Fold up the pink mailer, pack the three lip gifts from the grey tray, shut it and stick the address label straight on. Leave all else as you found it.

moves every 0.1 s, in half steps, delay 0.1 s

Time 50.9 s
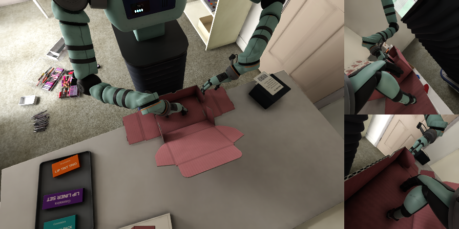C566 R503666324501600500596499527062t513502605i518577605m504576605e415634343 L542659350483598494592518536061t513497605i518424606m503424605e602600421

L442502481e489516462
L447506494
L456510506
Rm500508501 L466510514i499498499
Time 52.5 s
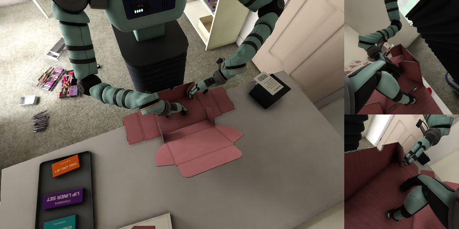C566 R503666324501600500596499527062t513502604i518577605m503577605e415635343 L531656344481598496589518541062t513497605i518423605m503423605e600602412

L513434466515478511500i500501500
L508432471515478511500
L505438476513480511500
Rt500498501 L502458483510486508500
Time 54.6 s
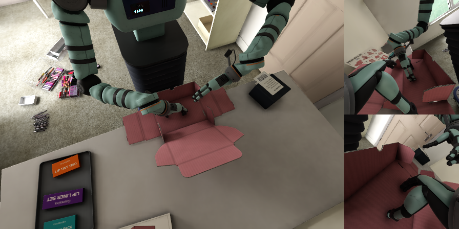C566 R503666324502600500596499527062t513502604i518577605m503577605e415635343 L534640337467594506574522564081t512532589i518390590m503390591e603594409

L504492491517480521500
L504494491520478522500
L502494491520478522500
L502492491520478522500
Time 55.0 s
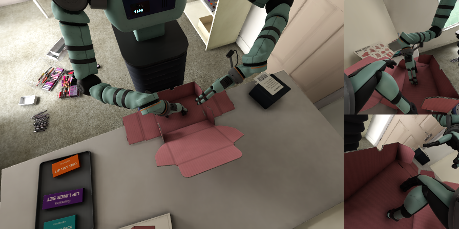C566 R503666324502600500596499527062t513502604i518577605m503577605e415635343 L534638335451586512559523577081t512532589i518390590m503390591e602595411

L502492491520478522500
L502494491518476523500
Rt500498501 L503494493518476523500
L503494493518478523500
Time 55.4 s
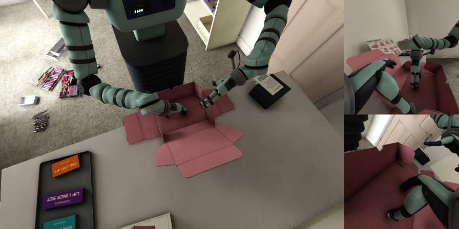C566 R503666324502600500596499527062t513502604i518577605m503577605e415635343 L534637334435574513541520589081t512532589i518390590m503390591e602597413

L502496491518478523500
Rt500497500 L499502494516478525500
L497506495514478525500
L497508495512478526500
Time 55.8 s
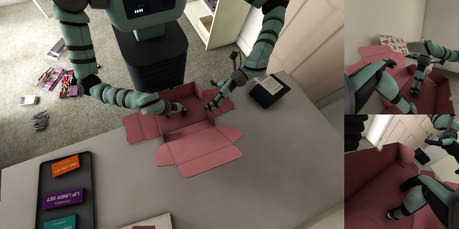C566 R503666324501600500596499527061t513503605i518577605m503576605e415635343 L534636332420559510522514597081t512532589i518390590m503390591e601601416

L499510494511478528500
Rt500497499 L497510495511478528500
L497510495511478528500
L496510493511478528500
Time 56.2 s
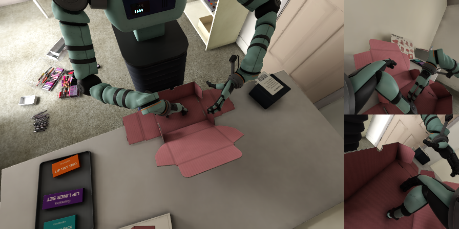C566 R503666324501600500596499527062t513502605i518577605m503576605e415635343 L533638331409541500503508600081t512532589i518390590m503390591e598609421

Rm500509501 L498510492511478528500
L498508492510478526500e469546526
L498508490508478527500e461550528
L498510490508478527500e462546523
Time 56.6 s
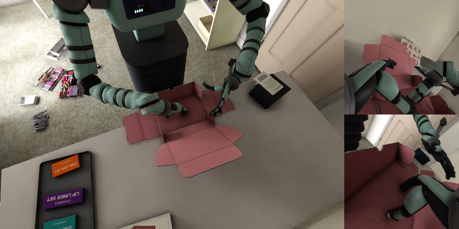C566 R503666324501600500596499527062t513502604i518577605m503576605e415634343 L533640329403521487486499599081t512532589i518390590m503390591e591618426

L500516490509482522500e467538518
L500520490506486517500e470534511
Rt500497500 L498522499503490512500e470530513
L496520509e470528521
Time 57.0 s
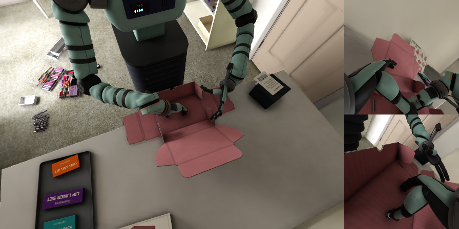C566 R503666324501600500596499527062t513502604i518577605m503576605e415635343 L533643326403507475475491596081t512532589i518390590m503390591e584626430

L491516523498498500500
L487510534
L486504538496500499500
L486504536494500499500
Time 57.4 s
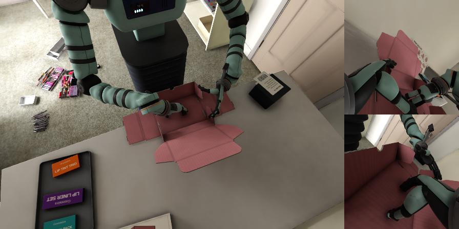C566 R503666324501600500596499527062t513502604i518577605m503577605e415635343 L531646332404506473473492596081t512532589i518390590m505389591e579630437

L487506532491500498500
L491508523489502496500
L495510514487502497500
Rm500509501 L497508507487500499500m498501500
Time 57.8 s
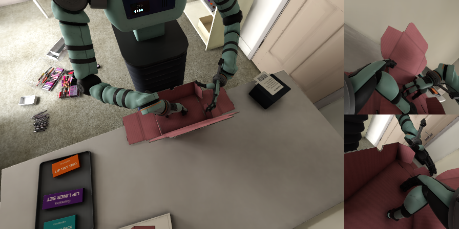C566 R503666324501600500596499527062t512502604i518577605m503577605e415635343 L529648338404506473473501596081t512532589i518390590m504389591e573633443

L498504500491500498500
Rt500496500
Rm501509501 L500502500t499500499
Rt501496500
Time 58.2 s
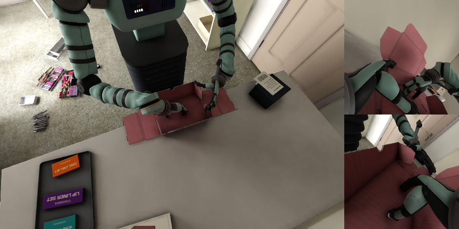C566 R503666324501600500596499527062t512503605i518577605m503577605e415635343 L528649339404506473473506596081t515532589i518390590m503390591e570635443

Lt497499499
L500500498t495499500
L499500496t495494505i500505505m500505505
L501502496500498500500t496490509i500511509m500511509
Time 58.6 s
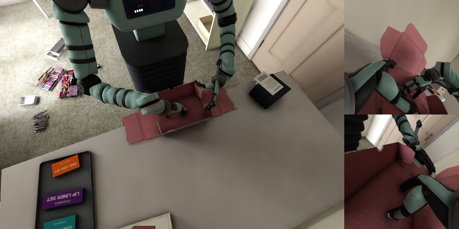C566 R503666324501600500596499527062t513503605i518577605m503577605e415635343 L528649339404506473473506596081t516531589i518390590m503390591e570635443

L503502493t497489509i500512509m500512509
L502502491498496499500i500514509m499513509
L502502491t497495503i500512507m499513507
L502502491500496498500i500506503m499506503
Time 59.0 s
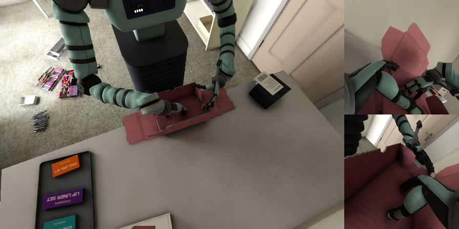C566 R503666324501600500596499527062t513503605i518577605m504577605e415635343 L529649337405506471471507596081t517520598i518404601m504402601e569635443

Rt501495499 L502502491500496498500t496496502i500505502m500506503
L502502491498496499500t496494503
L504504489498496499500t496494503m499501500
L504504491500496498500t497490503i500510504m499506501
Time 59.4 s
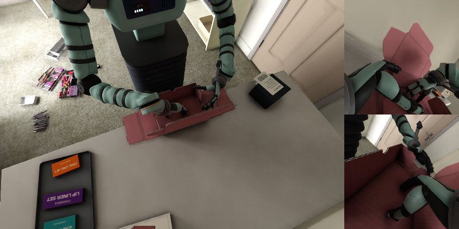C566 R503666324501600500596499527062t513502604i518577605m504577605e415635343 L530649336405507468469508595081t516514602i518411604m505409605e568636442

L502504491500496498500t498477503i499518504m499511501
L503508493500498498500t498475503i499518504m498511502
L503510493500498498500t498485502i500506501m498505501
L501510496t498498501i500496499m498498500
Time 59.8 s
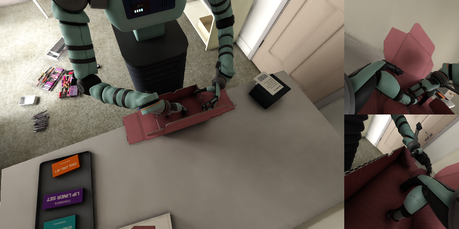C566 R503666324501600500596499527062t513502604i518577605m503577605e415635343 L530650334406509466467510594056t515492606i517427608m506420606e567637442

L501512498500500500500t498508500i500491498m497494499
L501514498t498511500i500489498
Lt498511499i501489498m496495500
Rt501496500 L501512498502500501500t496510498i501491498m495496500
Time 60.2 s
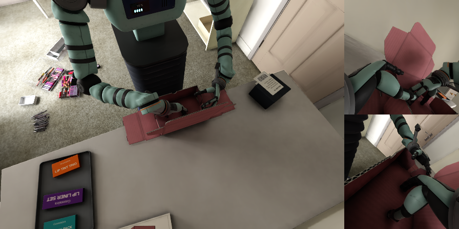C566 R503666324501600499596499527062t512502604i518577605m503577605e415635343 L530651334406509466467512594066t517497607i517421607m509415606e566638441

Rm501508501 Lt496509498m495497500
Rt502496500 Lt495509498i500495499
Rt502496500 Li499496499
Lt494507498
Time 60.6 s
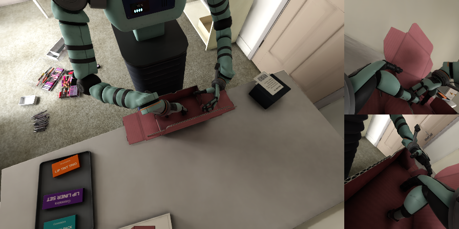C566 R503666324501600499596499527062t512503604i518577605m503577605e415635343 L530652334406509466467513594077t519503606i519415606m510411605e565638441

R494506499 Lm494500500
R487484497502500500500 Li499497499m494500500
R478452493503500493500t500500501m501505501e476492493
R469424489502500491500t499502500m500496500e467482483 Lt493506498
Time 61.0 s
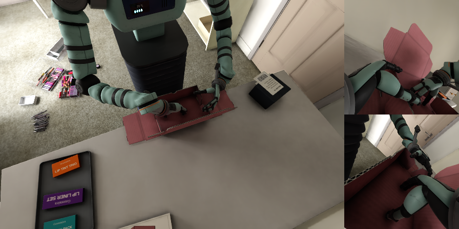C566 R501663323502600500596498526069t514499604i518577605m504584606e412634342 L530652334406509466467513594079t519504605i519414605m510410605e566638441

R458414489504502489500t499503500m500493499e455478482
R448416488506504482500m500493499
R434430489507508478500 L500510502
R420448492506510474500
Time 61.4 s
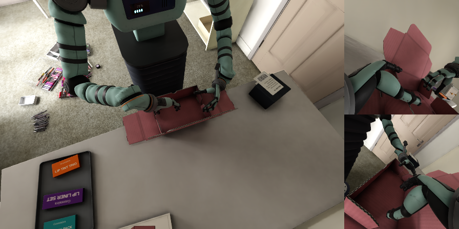C566 R491646321514599503596486524063t513502604i518577605m504578605e399630341 L530652334406509466467513594080t519504605i519413605m510410605e566638441

R409468499505512470500e415506574
R402488505505512468500e419514601
R398504510505514468500e429514617
R394514513505516468500e442510627
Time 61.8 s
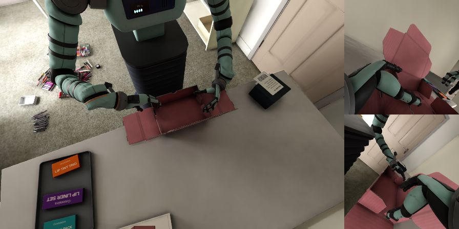C566 R471640321536593504592463514062t513502604i518577605m504577605e382632361 L530651333406509466467513594081t519505605i519413605m510410605e566638441

R398522512502516467500e460506625
R401532509502514467500e480504614
R410544501502514467500e501506590
R418556493500514465500e516510566
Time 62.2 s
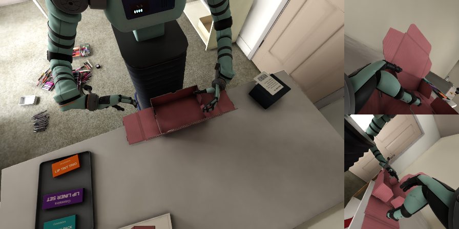C566 R450645322559581501581441503062t513502604i518577605m504577605e376633385 L530651334406510466467513594081t519505605i519413605m510410605e566638441

R427564486500514465500e522514540
R432570483498514467500e524516515
R445574484498512474500
R460576489499510480500
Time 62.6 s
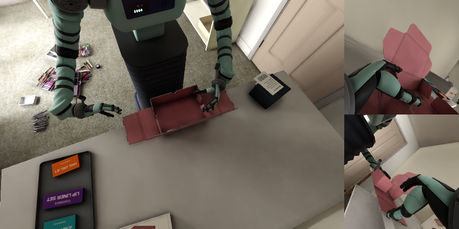C566 R435659319578563494562422496062t513502604i518577605m504577605e381636389 L530651334406510466467513594081t519505605i519413605m510410605e566638441

R478576493499506488500
R493574496501504496500
R508566498500502500500
R521552501
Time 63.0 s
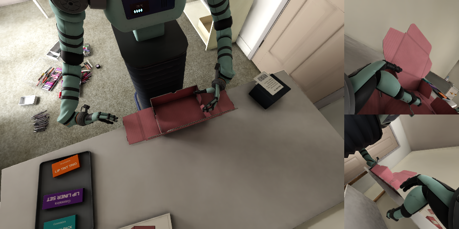C566 R430676318583555490555417494062t513502604i518577605m504577605e387639383 L530651334406510466467513594081t519505605i519413605m510410605e566638441

R532532505
R540514505
R544494504
R538476503500498502500
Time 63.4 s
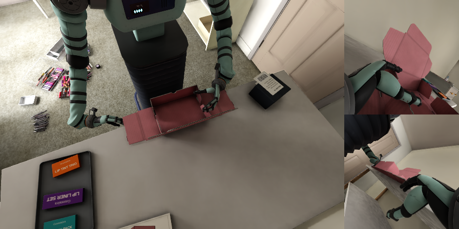C566 R438682319583555490555417494062t513502604i518577605m504577605e392642384 L530651334406510466467513594081t519505605i519413605m510410605e566638441

R529462501500496502500
R518450500500492502500m499500500
R516440496500488502500
R519436493500486502500
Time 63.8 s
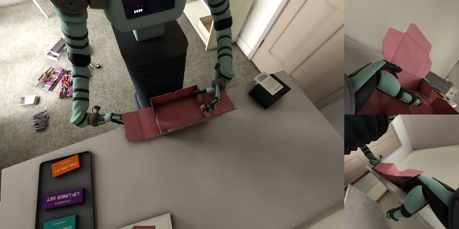C566 R443673319582557494557418496062t513502604i518577605m504576605e390641386 L530651334406509466467513594081t519505605i519413605m510410605e566638441

R525436492501484504500
R535436490499482506500
R544438486498480511500
R553442481499482513500
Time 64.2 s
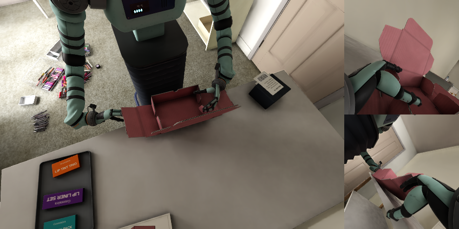C566 R449660318579561504560420504062t513502604i518577605m503576605e386639379 L530651334406509466467513594081t520505605i519413605m510409605e566638441

R561448479499486513500
R565456478499488513500
R560466484498490511500m501501500
R549474490500492508500
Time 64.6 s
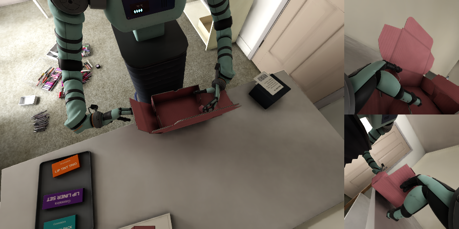C566 R461650314572568512567427512061t513502604i518577605m503576605e388638368 L530651334406509466467513594081t520505605i519413605m510409605e566638441

R536482496499494506500m500502500
R516490500i500501500m500501500
hold
R502498500
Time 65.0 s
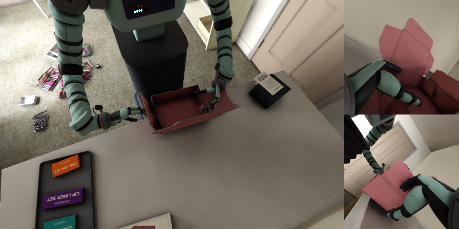C566 R467647313569571514569429515061t513502604i518575606m504577605e389637365 L530651333406509466467513594081t520505605i519413605m510410605e566638441

hold
R506498501 Lt493494501i499515500m494516500
R513498503i500502499 Lt494483502i499522500m494519500
R519496504500498500500i500503499 L502512501t495472501i499526498m494520499
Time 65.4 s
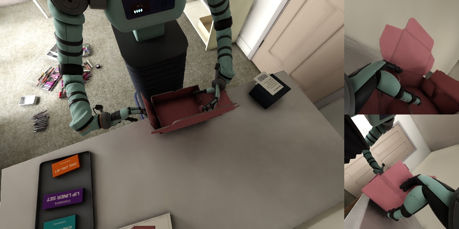C566 R468647313569571514569429514061t513502604i518575606m504577605e390637365 L530652334406510466467513594061t518498606i518427606m509421605e566638441

R524494505 L504510501t496474499i499518498m495513499
R528496506500498500500i500504500 L506510499502500501500t498478495i499514497m496510499
R530498507500496500500 L504508499500500502500t498483493i500506499
R532500507500494500500 L504508499t497498497i500497501m497501501
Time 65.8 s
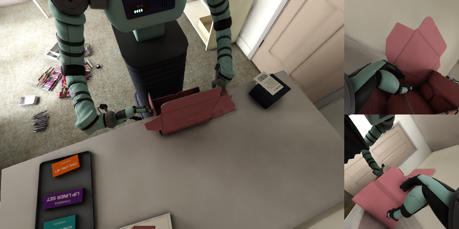C566 R474647315569571516569429516062t513502604i518576605m504577605e393638363 L531652334406509466467514593015t517468603i517446603m507435604e565638441

R535504508500494500500 Lt497510501i500491502m497498501
R535510508499494504500 L504508499502500501500t497517503i500489502m496497501
R532514507498492509500e524504488 Lt497517502i500491500m496497500
R528518506497492513500 Lt496517502i500493500m496496500
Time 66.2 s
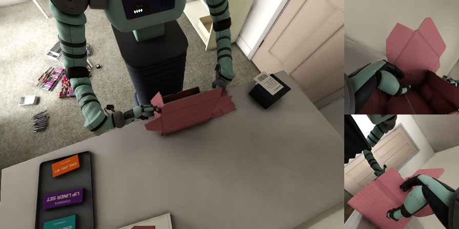C566 R480649316566572519569431520062t513502604i518577605m504577605e397639361 L531652333406509466467514593026t518473603i517436605m507433605e564639440

R522518505494494520500 L505510503t495516501
R515518503492494529500i500499500 L505510505t494515501i500496500
R509516502489496533500i500498500 L505510505t493514501m497496500
R506514501488498536500 Lt492514501i500497500
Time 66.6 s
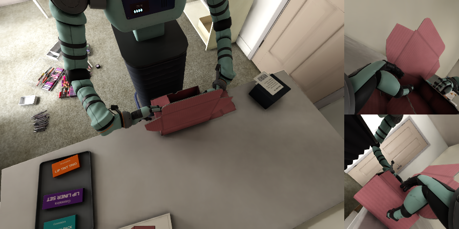C566 R483653317551584517580446527062t513502604i518578605m504577605e398637356 L531652333406509466467514594034t521478604i517431605m507432605e565638441

R504514499488498538500m500499501 L505512505
R502512500488498538500
R502508500488500536500 L505512503t491513500
R502508500488500536500e505484468 L505512503
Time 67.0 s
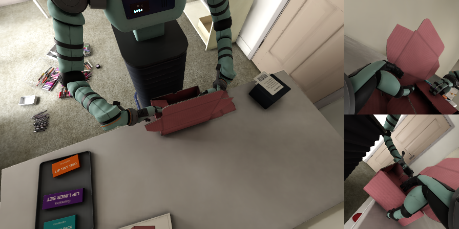C566 R482656317526596509591472532062t513502604i518577605m504577605e396633348 L532652333406509466467514594036t522480604i518430605m507432605e565638441

R502508500488500538500m499499500e509484467
R502506501488500538500
R502508500488500536500
R502510500488500536500i500499500
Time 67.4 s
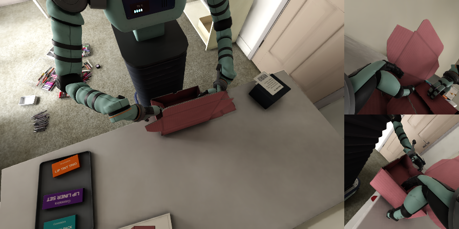C566 R481658316500600499594500533062t513502604i518577605m503577605e399629340 L532652333406509466467514594037t522480604i518430605m507432605e565638441

R502512501490500535500
R502514501491500531500i500498501
R500516500493500522500m501499500
R500518500495500515500 L501512506
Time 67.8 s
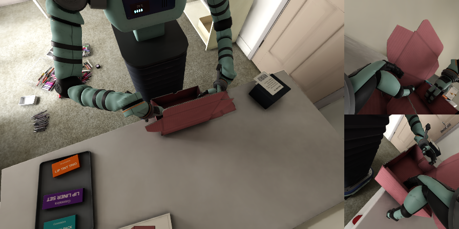C566 R481661316478597492592523532062t513502604i518577605m503577605e403625334 L532652333406509466467514594037t522481604i518430605m507432605e565638441

R500520500
R498522500 Li500499500
R496522499m500498501
R494518499
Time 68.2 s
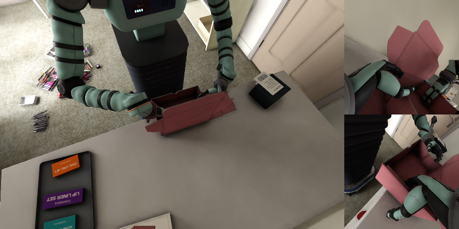C566 R482663316476597491591525532062t513502604i518577605m504577605e405626334 L532652334406509466467514594037t522480604i518430605m507431605e565638441

R491518498499500504500
Ri500498500
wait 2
L494498501t492513501i500498501m498497501
L494484499501500504500t492515501i500497501m498495501
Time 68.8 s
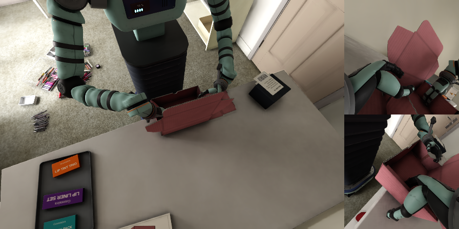C566 R482664317477597492592525532061t513502604i518576605m503576605e405626335 L532652334406509466468514594038t522481604i518430605m507431605e566638441

R491516498i500498501m500499501 L498472500499504502500t492515500i500496500m499494500
L505462505493506497500i500496500m498495500
L519466512489512488500
Rm500500501 L529476520487516480500e540474503
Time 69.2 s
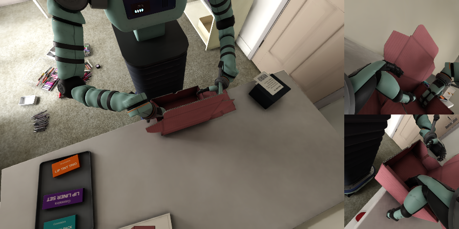C566 R482664317477597492592525532061t513502604i518576605m503576605e405626335 L533646335405510469471517594059t513496604i518425606m505424605e570635442

R491516498 L537484526486518475500
Ri500499501 L541486527483518471500
L542488529483520471500
L542490529483520471500
